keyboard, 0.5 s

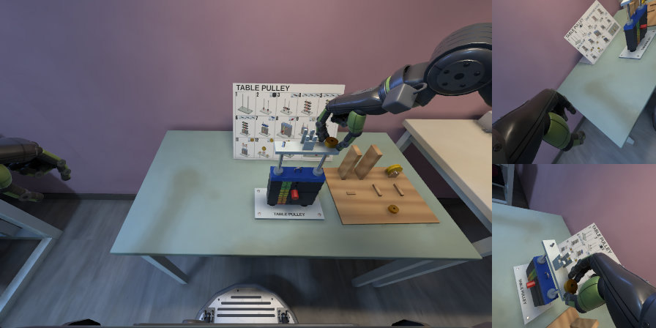R 200 284 324, 0 100 0, -61 0 79, 27, tips 15 25 125, 24 67 125, 6 67 125, -10 41 66, -21 39 59. L -395 307 213, 1 100 0, -43 1 -90, 23, tips 15 -20 125, 15 -74 125, 6 -43 74, -10 -40 66, -21 -39 60. Base. Head 0 49. Camera 583, 0 75 66, 100 0 0

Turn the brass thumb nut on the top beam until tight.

R> a1 f1 e38 x20 thumb 2 18 -6 index -1 -9 -2 middle 0 -8 -3 ring 0 0 -3 little 0 0 -2 L> x1
